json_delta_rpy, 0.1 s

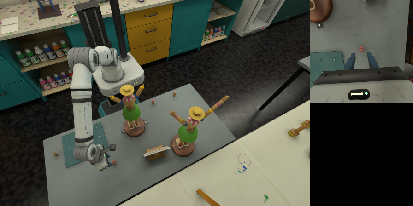R 609 -257 805, 1 21 -98, 100 -9 0, 37. Base. Camera 924 -171 1662, -49 30 -82, 51 86 1

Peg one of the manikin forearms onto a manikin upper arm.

{"arm": {"position": {"x": 0.2, "y": 2.8, "z": -12.4}}}
